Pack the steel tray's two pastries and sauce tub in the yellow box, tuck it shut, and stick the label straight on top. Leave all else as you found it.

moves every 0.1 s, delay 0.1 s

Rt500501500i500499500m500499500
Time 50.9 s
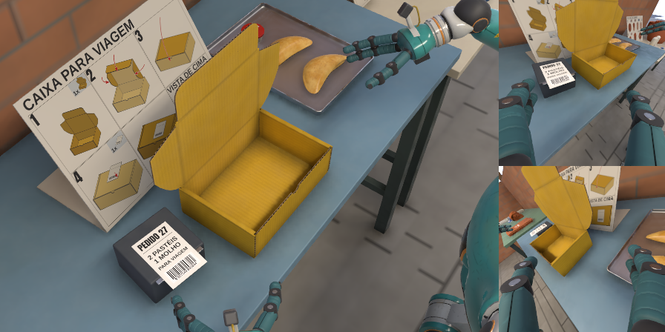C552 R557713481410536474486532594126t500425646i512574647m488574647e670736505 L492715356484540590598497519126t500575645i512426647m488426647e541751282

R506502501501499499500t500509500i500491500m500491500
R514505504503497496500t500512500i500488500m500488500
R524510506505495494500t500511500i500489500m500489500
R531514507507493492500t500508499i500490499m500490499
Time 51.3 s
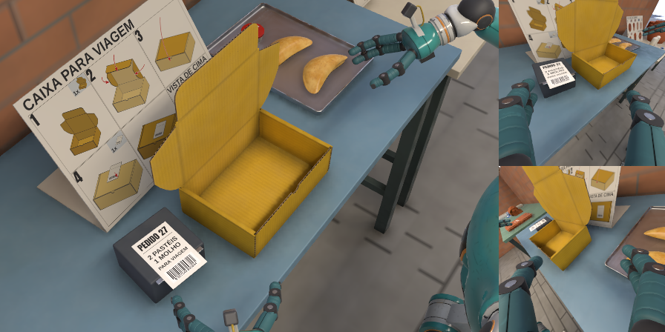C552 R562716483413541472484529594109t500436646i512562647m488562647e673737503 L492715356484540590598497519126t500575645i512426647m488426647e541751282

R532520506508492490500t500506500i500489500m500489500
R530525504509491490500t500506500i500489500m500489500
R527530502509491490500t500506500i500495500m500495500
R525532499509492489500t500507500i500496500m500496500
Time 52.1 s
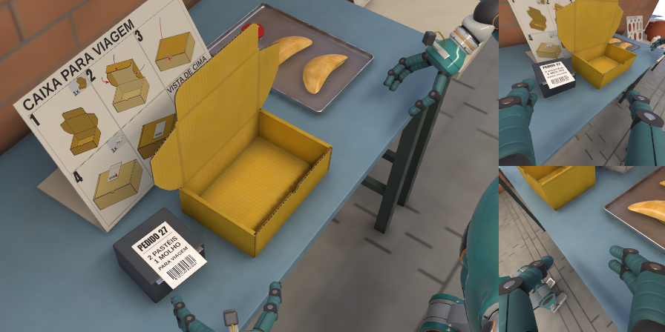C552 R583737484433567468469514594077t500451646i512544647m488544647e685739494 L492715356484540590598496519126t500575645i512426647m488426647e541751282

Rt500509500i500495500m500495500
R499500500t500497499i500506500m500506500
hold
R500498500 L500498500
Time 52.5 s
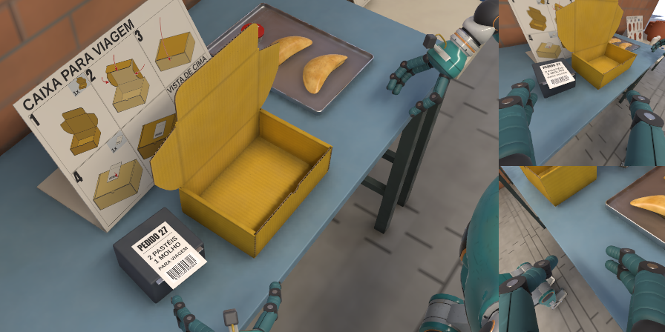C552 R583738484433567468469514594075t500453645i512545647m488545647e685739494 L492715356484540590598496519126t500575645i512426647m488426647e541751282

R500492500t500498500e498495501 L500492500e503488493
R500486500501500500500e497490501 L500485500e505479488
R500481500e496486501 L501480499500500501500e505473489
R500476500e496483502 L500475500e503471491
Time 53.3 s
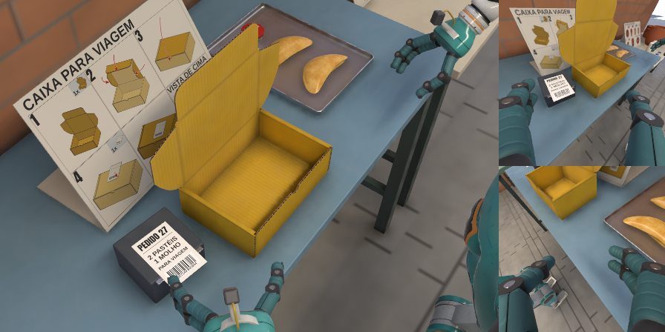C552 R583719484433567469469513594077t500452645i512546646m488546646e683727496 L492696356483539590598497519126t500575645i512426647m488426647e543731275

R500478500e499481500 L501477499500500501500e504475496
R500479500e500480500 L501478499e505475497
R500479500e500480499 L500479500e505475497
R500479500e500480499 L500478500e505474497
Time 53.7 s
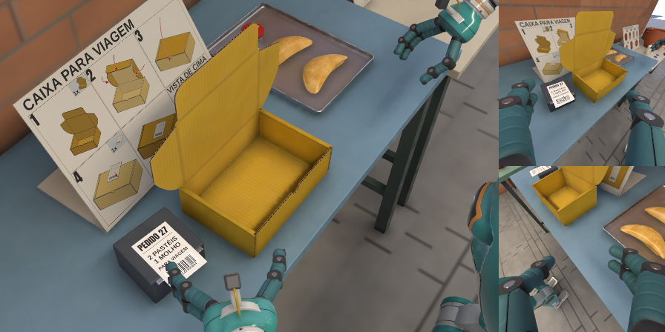C552 R583711484433567469469513594077t500452645i512546646m488546646e682718496 L493687356483539590598498519126t500575645i512426647m488426647e544719274

R500478500500500501500e501479499 L500478500e506473497
R501479500e502478499 L500479500500500500500e507473496
R501482500e502479499 L500482500e508474496
R500484500500500499500e502479499 L500485500e509475496
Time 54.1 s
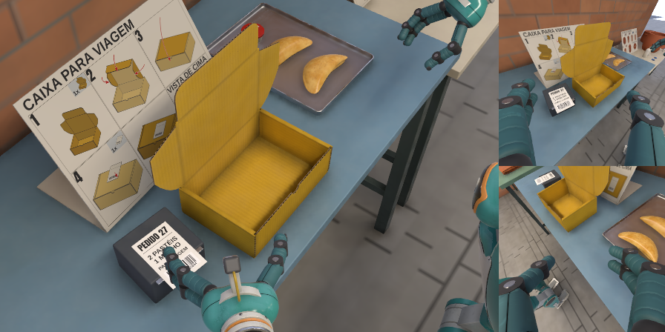C552 R584702484432566469468512594077t500452645i512546646m488546646e683709496 L493678356483539591598498519126t500575645i512426647m488426647e547707272

R500489501e503480498 L499490500500500499500e510477497
R500496500499500498500e503486498 L498497500e509483497
R500502500e502494499 L498504501499500499500e505492497
hold
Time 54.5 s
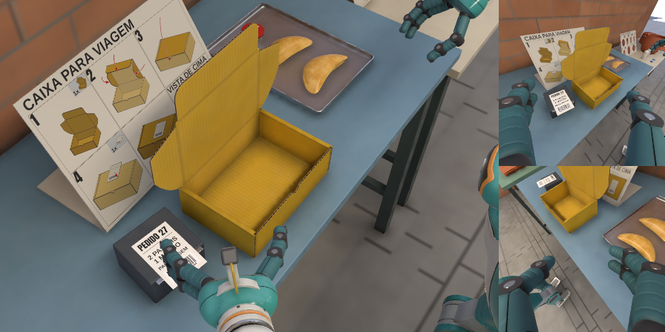C552 R583700484434568468469514594077t500452645i512546646m488546646e684703495 L492677356484540590598497519126t500575645i512426647m488426647e550700271

L500499500
hold
R500498500
B500499500
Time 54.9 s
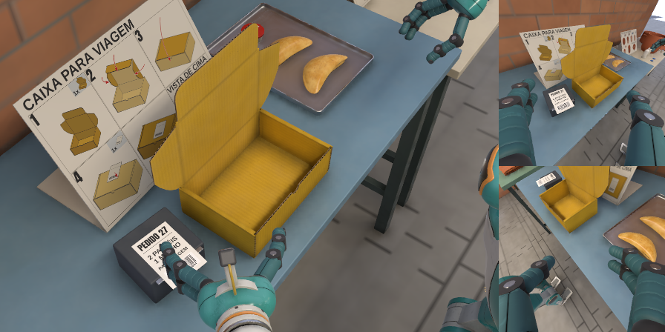C552 R583700484434568468469514594077t500452645i512546646m488546646e684703495 L492677356484540590598497519126t500575645i512426647m488426647e550700271

B502495503
B506488506
B509481509
B511475511
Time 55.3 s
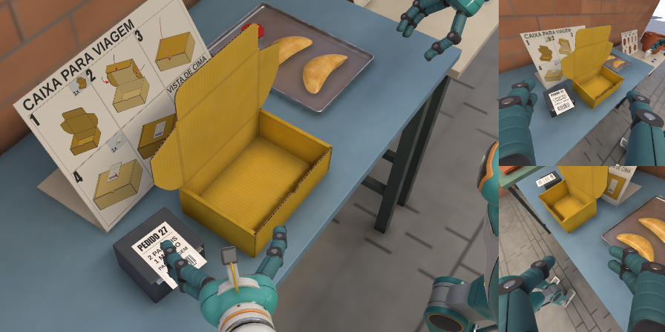C552 R582699488434568467467514594077t500452645i512546646m488546646e682703501 L492677358482540590598497521126t500575645i512426647m488426647e552700275

B513471514
B515469516
B516467516
B516467516
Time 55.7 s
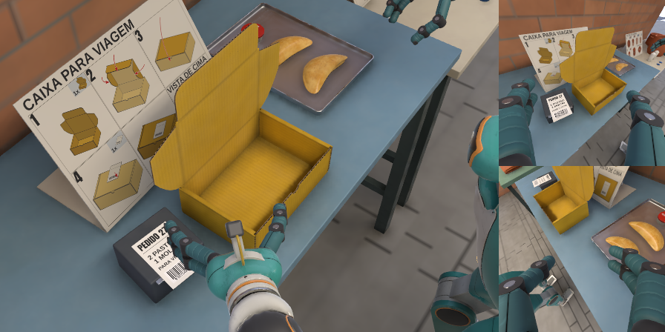C552 R576699500436568464463514592077t500452645i512546646m488546646e675703518 L493677367478540589597497525126t500575645i512426647m488426647e556700286

B515468516
B513471514
B511476512
B509481509
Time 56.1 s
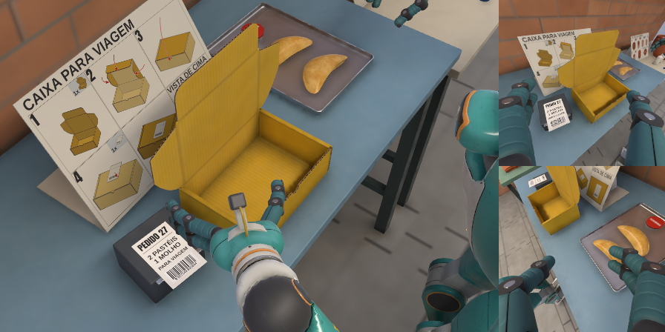C552 R570700513437567461459514590077t500452645i512546646m488546646e669703534 L493677376474540588596497529126t500575645i512426647m488426647e559700297

B506487506
hold
hold
hold
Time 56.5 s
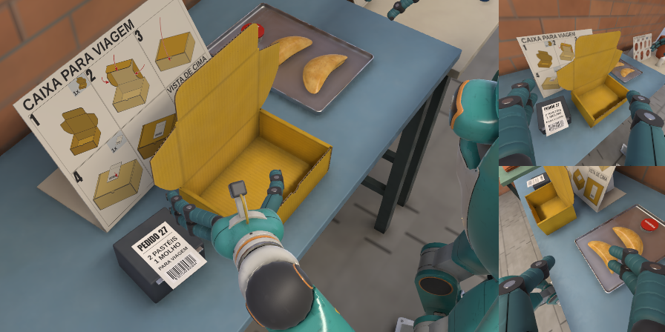C552 R568700515438567460458514590077t500452645i512546646m488546646e667703538 L492677378473540588595497530126t500575645i512426647m488426647e560700300

hold
hold
R494508498498498501500
R487516493497497501500
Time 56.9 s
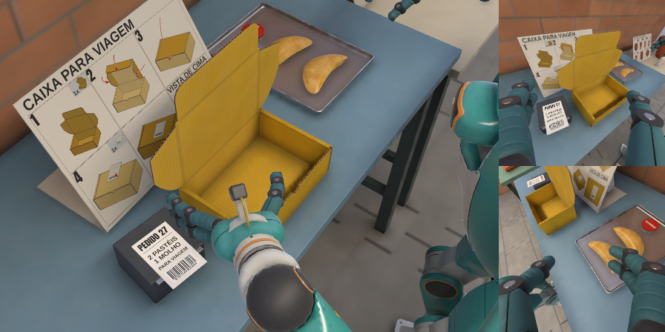C552 R568701515438567459457514589077t500452645i512546646m488546646e666704537 L493677378473540588595497530126t500575645i512426647m488426647e560700300

R479524489499495500500
R473531486502493498500
R470535484504492497500
R470536484505492496500
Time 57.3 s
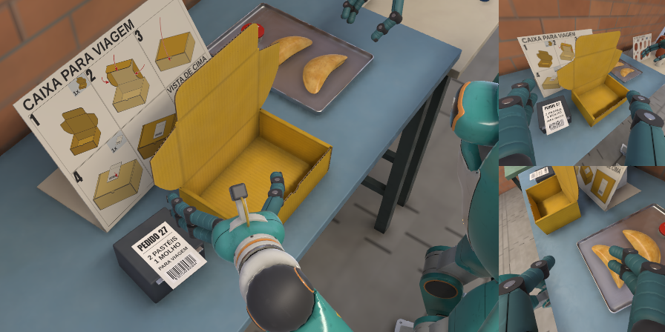C552 R555716508445570454447514584077t500452645i512546646m488546646e657707538 L492677378473540588595497530126t500575645i512426647m488426647e560700300

R469535484507492495500e462506503
R469534485508491494500e458505501
R472528489510491494500
R477519495511491493500
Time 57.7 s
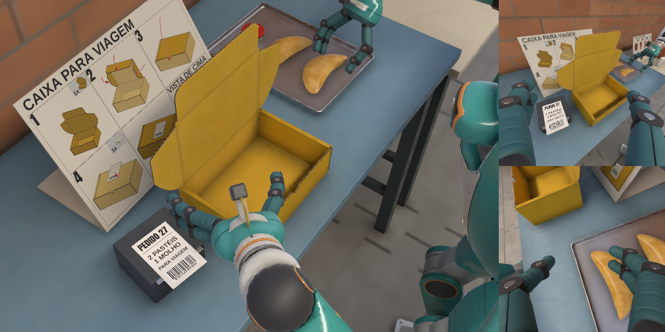C552 R543729502458580457437509577077t500452645i512546646m488546646e640708539 L492676378473540588595497530126t500575645i512426647m488426647e560700300

R485508502512491492500
R493497508513492491500
R500487514513493491500
R505481519513493491500
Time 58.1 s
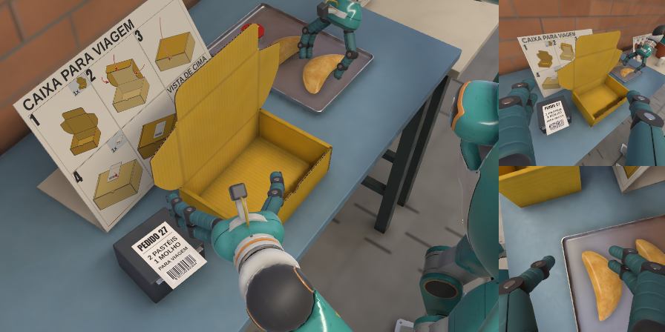C552 R540728506472590468430504572077t500452645i512546646m488546646e626700542 L492677377473540588595497530126t500575645i512426647m488426647e560700300

R507481519513493491500
R507485518513494490500
R506492515513494490500e484472507
R505500511513494490500e485472506
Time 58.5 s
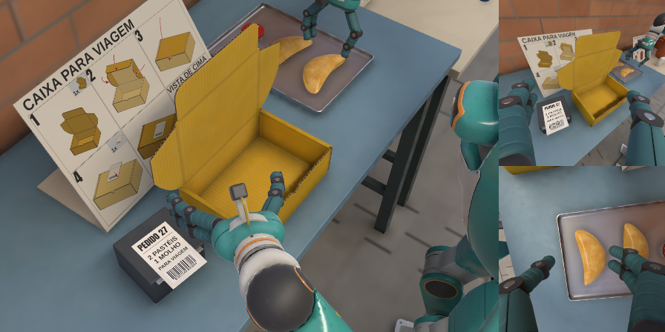C552 R544723515490599487423501564077t500452645i512546646m488546646e619688546 L492677377473540588595497530126t500575645i512426647m488426647e560700300

R503509507512495491500e485479502
R501514504511496492500e485487499
R500510502507497495500e490493499
hold
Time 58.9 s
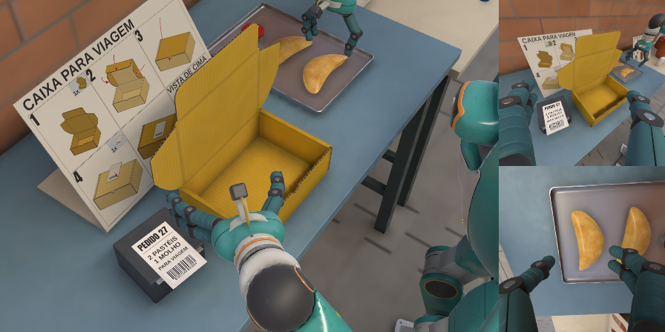C552 R545727517500600500420500560077t500452645i512546646m488546646e613682546 L492677377474540588595497530126t500575645i512426647m488426647e560700300

hold
hold
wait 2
R500501500
R500501499
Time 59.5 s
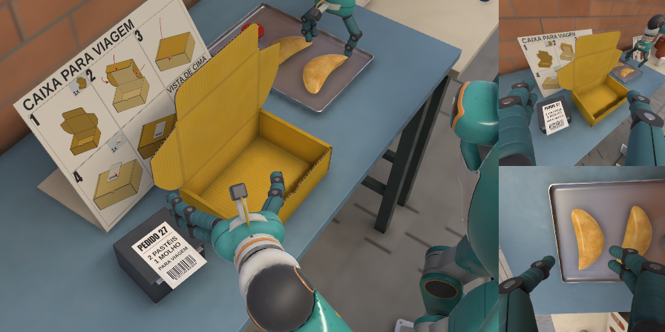C552 R545727517500600500420500560077t500452645i512546646m488546646e613682546 L492677377473540588595497530126t500575645i512426647m488426647e560700300

hold
hold
hold
R497508503
R494517505
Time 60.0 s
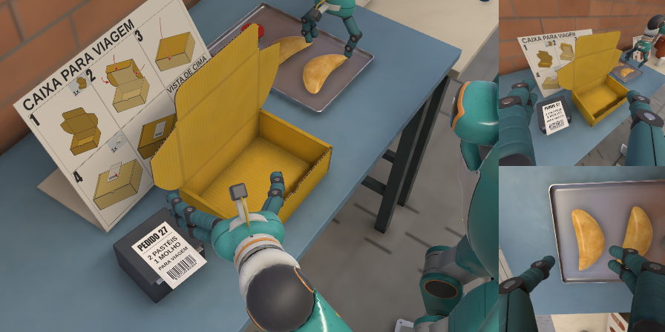C552 R545727517500600500420500560077t500452645i512546646m488546646e613682546 L492677377473540588595497530126t500575645i512426647m488426647e560700300

R493522506
R492523507
R493524505 L500500500
R495523503
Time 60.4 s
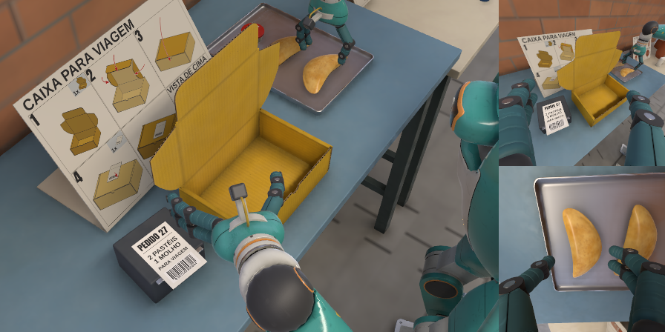C552 R542737520500600500420500560077t500452645i512546646m488546646e612686544 L492677377473540588595497530126t500575645i512426647m488426647e560700300

R498521502
R499518501
R500510500
R500503500
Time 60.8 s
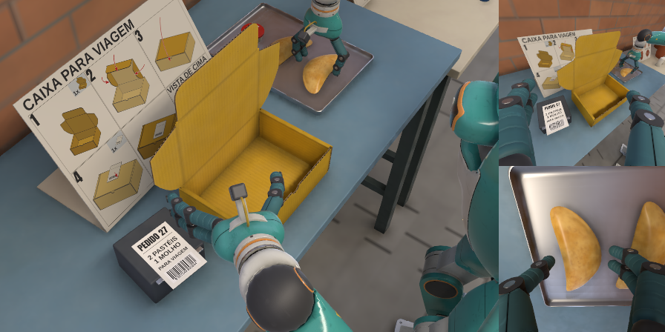C552 R541745520500600500420500560077t500452645i512546646m488546646e612689543 L492677378473540588595497530126t500575645i512426647m488426647e560700300

hold
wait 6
R500502501
R500504501
R500506500
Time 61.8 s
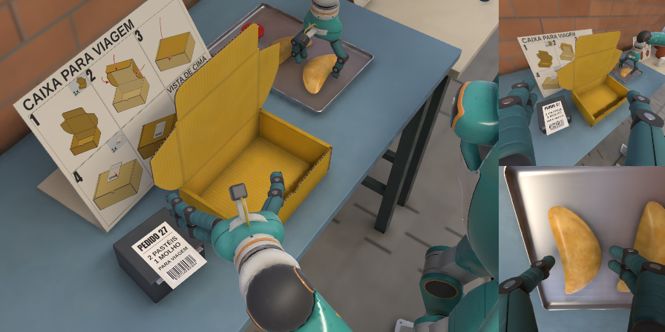C552 R541746521500600500420500560077t500452645i512546646m488546646e612689543 L492677378473540588595497530126t500575645i512426647m488426647e560700300

R500505499
R500505500
R500505500
R500505500
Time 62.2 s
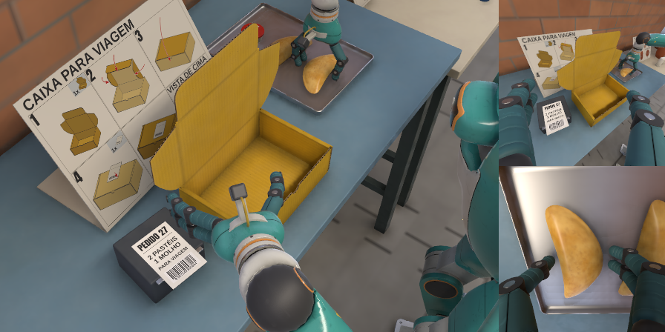C552 R540748521500600500420500560077t500452645i512546646m488546646e612690543 L493677377473540588595497530126t500575645i512426647m488426647e560700300

R500500499
hold
R500500500
hold
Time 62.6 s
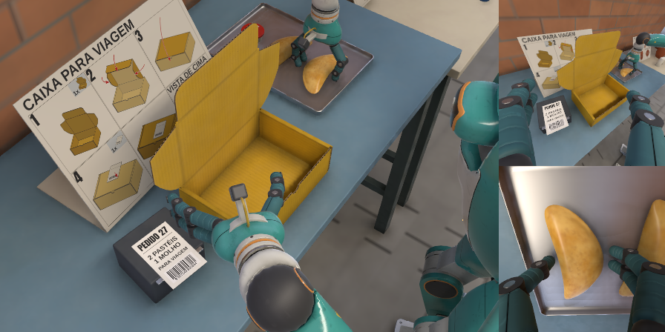C552 R541748521500600500420500560078t500452645i512547646m488547646e612690543 L492677378474540588595497530126t500575645i512426647m488426647e560700300

hold
R500500500m500501500
Rt500507500i500493500m500493500
R500500499t500513500i500488500m500488500
Rt500511500i500488500m500488500
Rt500511500i500488500m500488500
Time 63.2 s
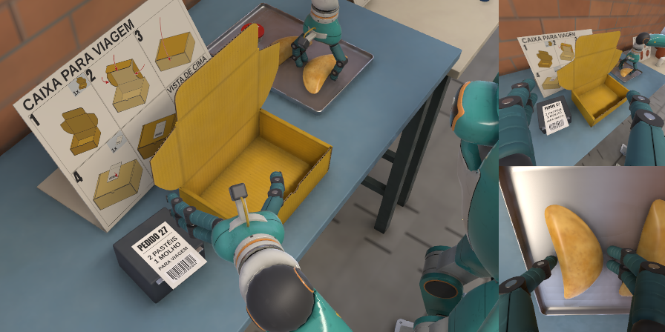C552 R541748520500600500420500560062t500460645i512539646m488540646e612690543 L492677378473540588595497530126t500575645i512426647m488426647e560700300

Rt500502500i500498500m500498500
Rt500504500i500497500m500497500
Rt500504500i500497500m500497500
hold
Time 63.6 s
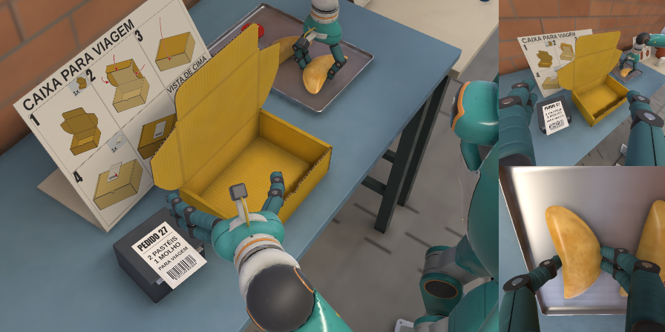C552 R541748520500600500420500560050t500466646i512533647m488534646e612690543 L492677377473540588595497530126t500575645i512426647m488426647e560700300

Rt500504499m500496500
Rt500504499i500497500m500496500
hold
Ri500497500m500496500
R500496500t500503500
R500487500i500497500
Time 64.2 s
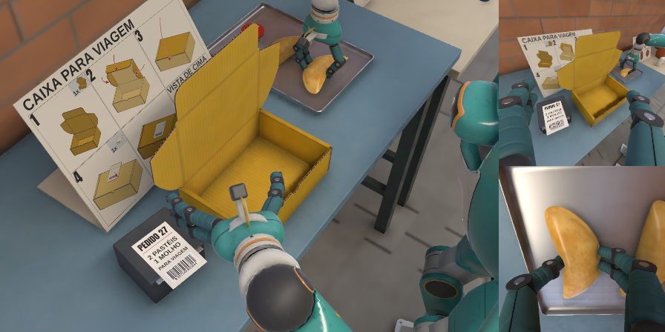C552 R541748520500600500420500560043t500470645i512530647m488530647e612690543 L492677378473540588595497530126t500575645i512426647m488426647e560700300

R500478498500501501500m500497500
R502477492499503502500
R503480482497505503500
R504484468496509505500
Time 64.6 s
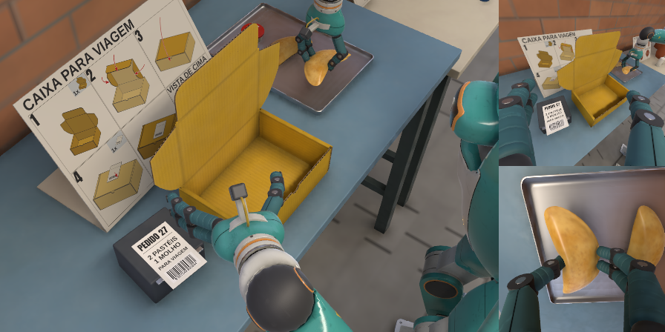C552 R541739516497600498422499563041t500471645i512528647m488529647e613687545 L492677378473540588595497530126t500575645i512426647m488426647e560700300

R506487457496512505500
R506489452495513505500t500501500
R506489451495513504500
R505489451496513504500e485515488
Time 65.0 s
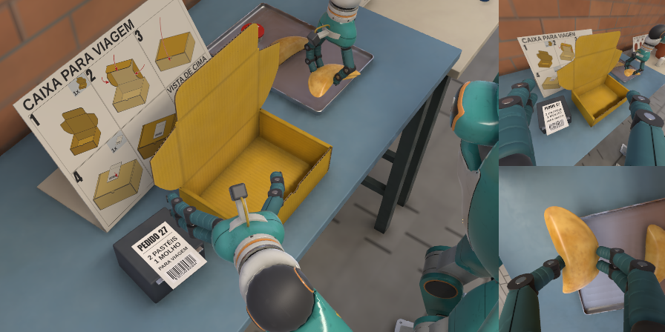C552 R544733496488599493436498577041t500471645i512528647m488528647e611690543 L492677377473540588595497530126t500575645i512426647m488426647e560700300

R503489450496513503500e479517483
R498488451496514503500m500499500e473509482
R492487452496515502500e466498482
R486487453496515501500e460493479
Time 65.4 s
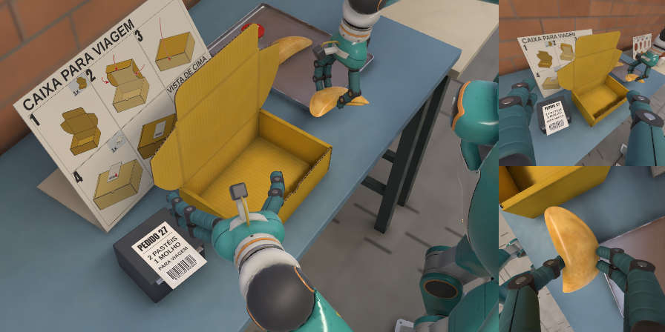C552 R543728475481598491453499588041t500470645i512528647m488529647e599694535 L493677378473540588595497530126t500575645i512426647m488426647e560700300

R479487456497514501500e457489475
R472486461498514500500e457485472
R466487465499515500500e459480470
R461489470499514499500e463482467
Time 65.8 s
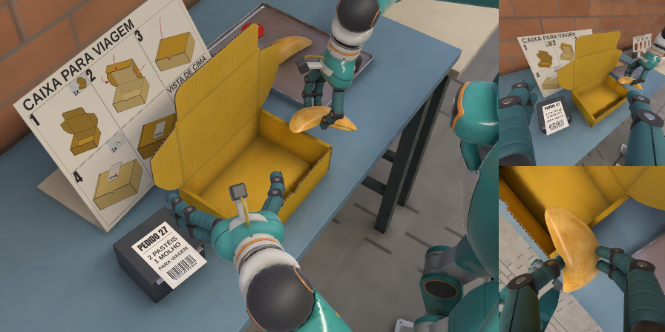C552 R531722457479598493474502596041t500471645i512528647m488529647e580687523 L492677378473540588595497530126t500575645i512426647m488426647e560700300

R458492474500514499500
R458500477500515498500
R462507482501515498500
R473514490501512499500
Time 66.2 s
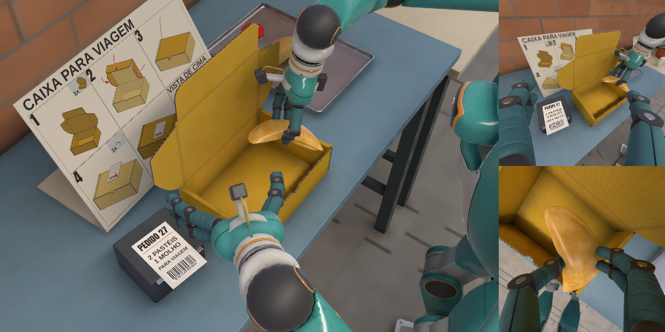C552 R513722447481598498496501600041t500471645i512528647m488529647e567683507 L492677377473540588595497530126t500575645i512426647m488426647e560700300

R485515497501508500500
R494510501
hold
hold
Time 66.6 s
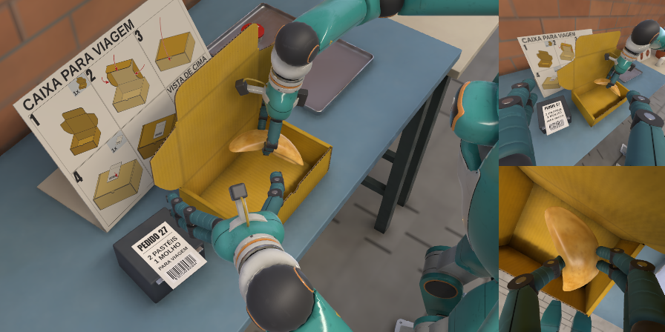C552 R509726447481598500503500600041t500471645i512528647m488529647e566684504 L492677378473540588595497530126t500575645i512426647m488426647e560700300

hold
hold
R496505503
R492512506501500500500
R493518505
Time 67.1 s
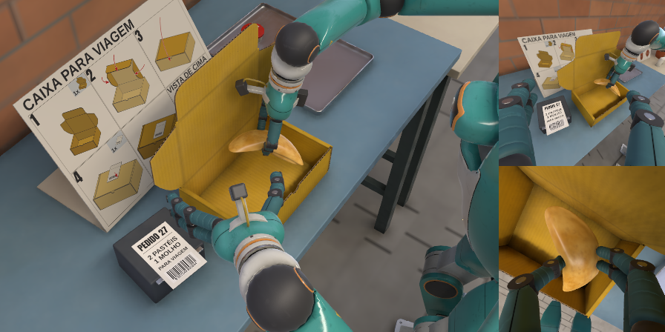C552 R508727448481598500503500600041t500471645i512528647m488529647e566685504 L492677377473540588595497530126t500575645i512426647m488426647e560700300

R496522503
R499525501
R500525500
R500524500
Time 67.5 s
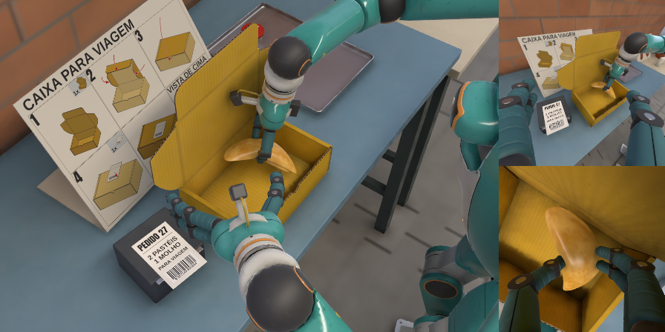C552 R506739449481598501503499600041t500471645i512528647m488529647e568689503 L492677378473540588595497530126t500575645i512426647m488426647e560700300

R500523500
R500518500
R501512500e504509498
hold
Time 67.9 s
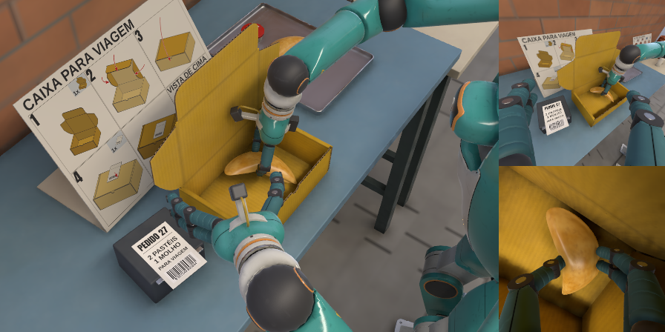C552 R506746449481598501503499600041t500471645i512528647m488529647e569693502 L492677378473540588595497530126t500575645i512426647m488426647e560700300

R500501500
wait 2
Rt500501500
R500500500t500498500i500503500m500502500
Rt500492500i500508500m500508500
R500500500500501500500t500488500i500512500m500512500
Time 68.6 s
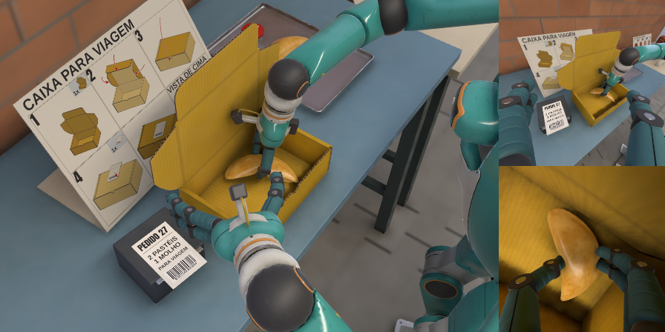C552 R506747449481598501503500600043t500469646i512529647m488529647e570694502 L492677377473540588595497530126t500575645i512426647m488426647e560700300

Rt500489500i500510500
hold
Rt500497500i500503500
hold
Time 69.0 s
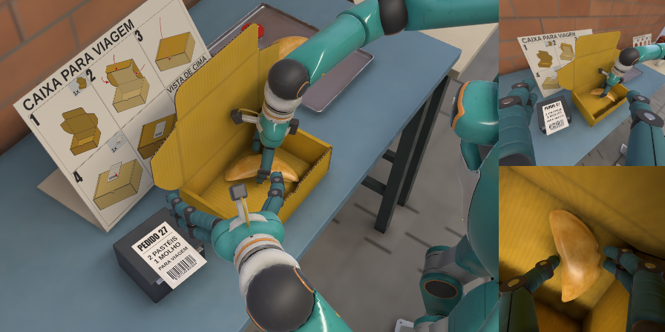C552 R506747449481598501504500600066t500458646i512541647m488540647e569694502 L492677378473540588595497530126t500575645i512426647m488426647e560700300

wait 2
R500488500
R501476499
R501468499
R502467499500499501500
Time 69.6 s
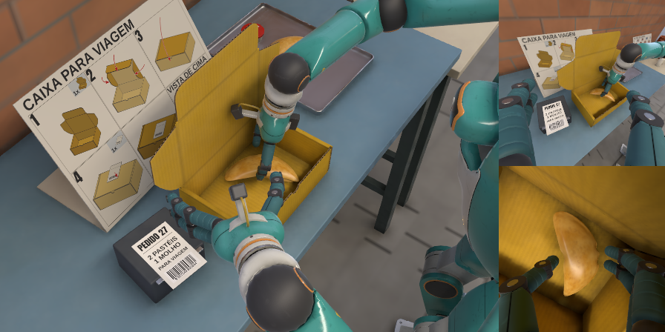C552 R507740448481598501504500600066t500458646i512541647m488540647e568690503 L492677378473540588595497530126t500575645i512426647m488426647e560700300

R505470504500498503500
R511477510500496506500
R521483520500492508500
R530487530501489508500
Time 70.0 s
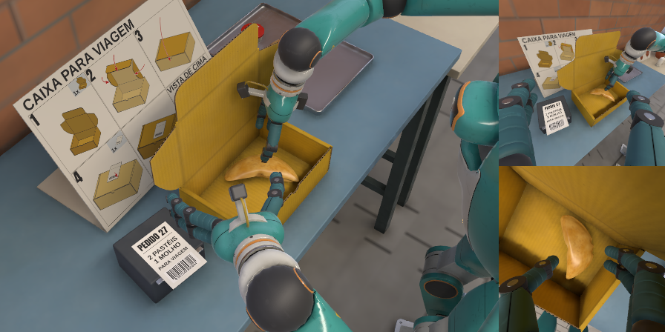C552 R510728451474597500499500600066t500458646i512541647m488540647e572686512 L492677377474540588595497530126t500575645i512426647m488426647e560700300

R534489536502487507500e534500546
R535490538503486506500
R531492541504486504500
R526494545505485502500
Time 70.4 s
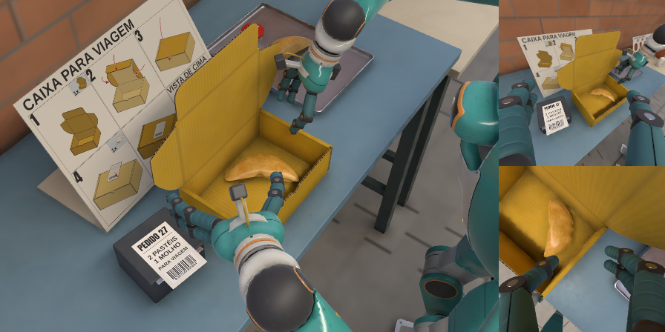C552 R525724467464593497479495598066t500458646i512541647m488540647e588684532 L492677378474540588595497530126t500575645i512426647m488426647e560700300

R518498549505485499500
R510501552505485497500
R502504552505485496500
R496507552505485495500
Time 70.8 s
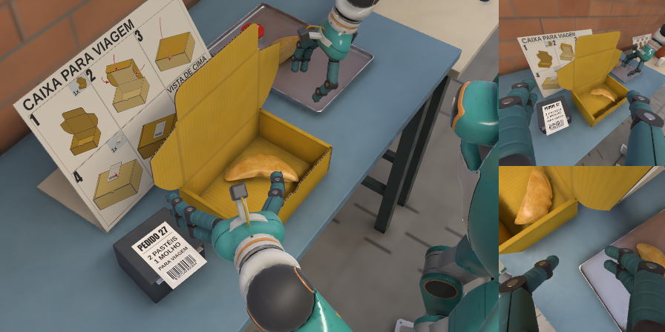C552 R532723488467594496458489590066t500458646i512541647m488540647e605677544 L493677378473540588595497530126t500575645i512426647m488426647e560700300

R490509551505485494500
R487510551505486493500
R485511550504486492500
R485511549504486491500
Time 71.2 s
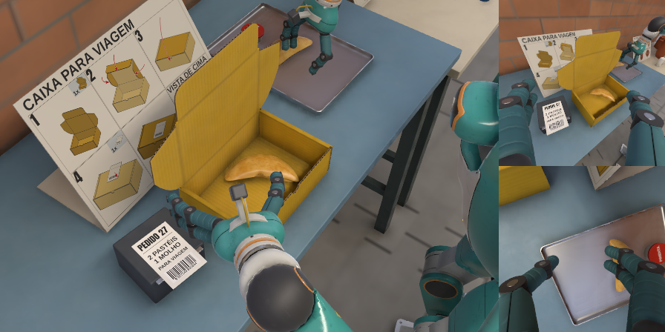C552 R528727511477597497438488578066t500458646i512541647m488540647e608674546 L492677377473540588595497530126t500575645i512426647m488426647e560700300

R484511547504486491500
R485511544504487490500
R487510536503489490500
R491507525502492490500
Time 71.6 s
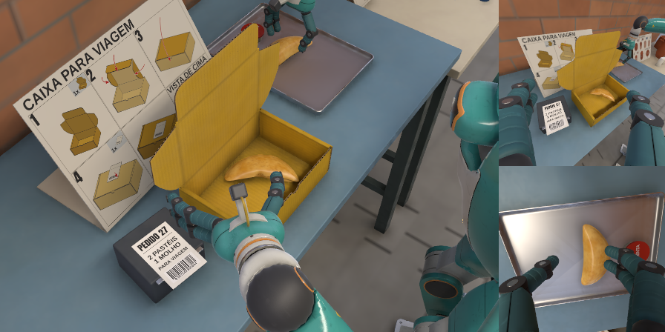C552 R521732531493600498423495564066t500458646i512541647m488540647e598673542 L492677378473540588595497530126t500575645i512426647m488426647e560700300

R495504513502496494500
hold
hold
hold
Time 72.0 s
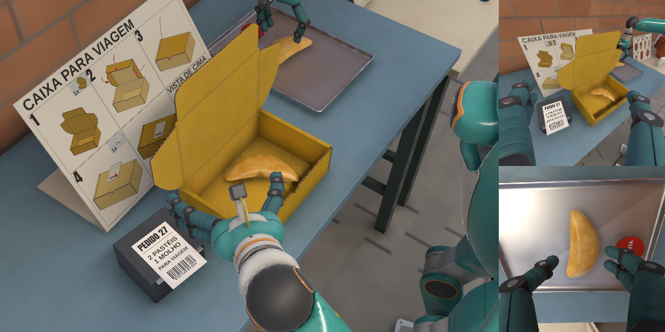C552 R520733536500600500419500559066t500458646i512541647m488540647e594673539 L492677377473540588595497530126t500575645i512426647m488426647e560700300

R500507503500506500500t500496500i500505500m500505500
R500514506500511500500
R501519507500511500500
R501520506500510500500
